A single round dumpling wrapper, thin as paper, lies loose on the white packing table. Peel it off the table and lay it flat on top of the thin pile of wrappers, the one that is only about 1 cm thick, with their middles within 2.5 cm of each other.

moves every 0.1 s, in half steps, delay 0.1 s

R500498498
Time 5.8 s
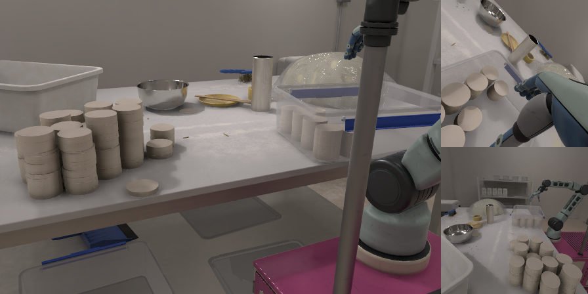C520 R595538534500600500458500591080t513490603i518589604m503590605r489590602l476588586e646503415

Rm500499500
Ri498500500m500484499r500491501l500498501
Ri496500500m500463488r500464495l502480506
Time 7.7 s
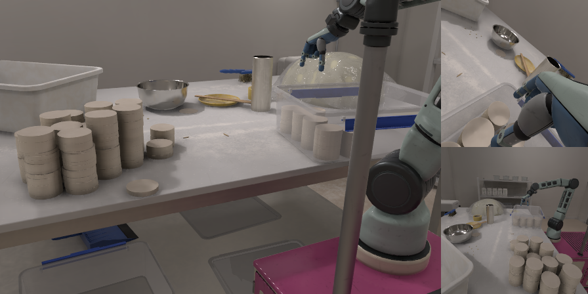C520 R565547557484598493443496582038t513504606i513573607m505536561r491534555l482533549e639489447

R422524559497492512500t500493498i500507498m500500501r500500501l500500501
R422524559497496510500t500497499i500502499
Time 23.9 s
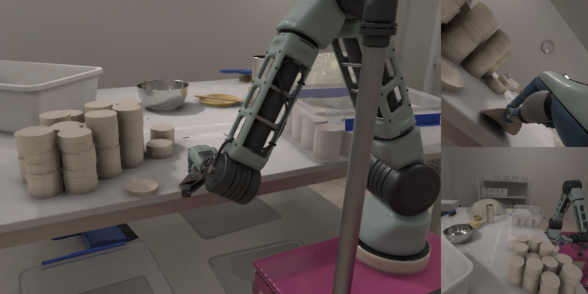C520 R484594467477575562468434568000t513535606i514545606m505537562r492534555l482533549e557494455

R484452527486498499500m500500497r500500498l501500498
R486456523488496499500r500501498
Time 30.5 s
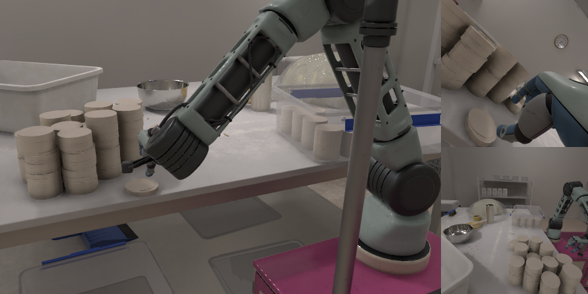C520 R460582450479583552465444575024t513514604i513565605m505537563r492533555l482532550e552497454

hold
hold
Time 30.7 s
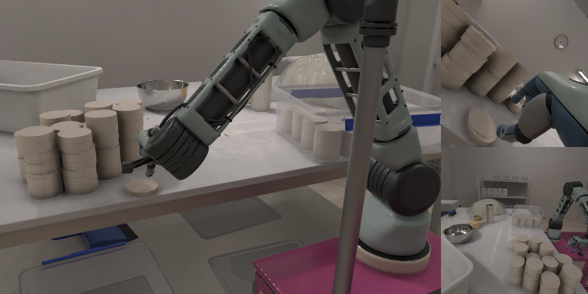C520 R461582450479583552465444575025t513514604i513565605m505537563r492533555l482532550e552497454

hold
hold
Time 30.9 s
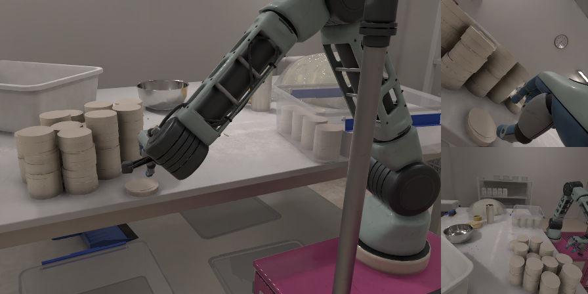C520 R461582450479583552465444575025t513514604i513565605m505537563r492533555l482532550e552497454

hold
hold
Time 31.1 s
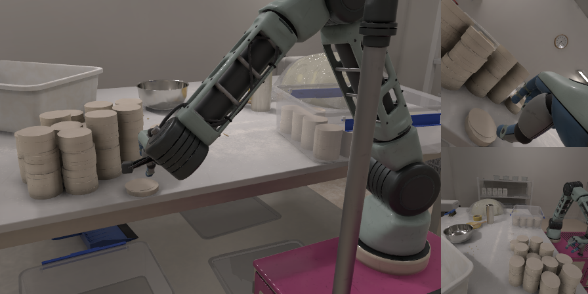C520 R461582450479583552465444575025t513514604i513565605m505537563r492533555l482532550e552497454

hold
hold
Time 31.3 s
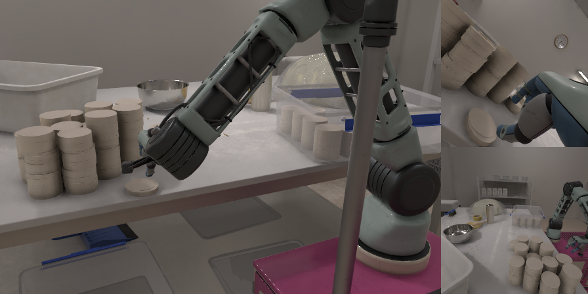C520 R461582450479583552465444575025t513514604i513565605m505537563r492533555l482532550e552497454

done
